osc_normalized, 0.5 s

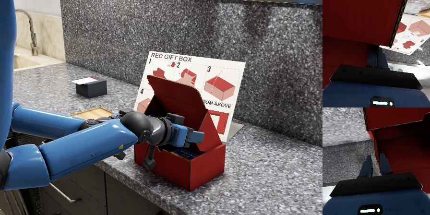R 525 -165 163, 91 17 -38, -20 98 -3, 24. L 525 58 140, 98 16 -7, -16 99 0, 6. Base. Camera -51 -875 576, 52 78 -34, 83 -55 0

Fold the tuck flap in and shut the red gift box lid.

[-0.036, -0.074, 0.129, -0.455, -0.008, 0.287, 0.38, -0.002, 0.002, -0.001, 0.000, 0.000, 0.000, 1.00, 0.000, 0.000, 0.000]
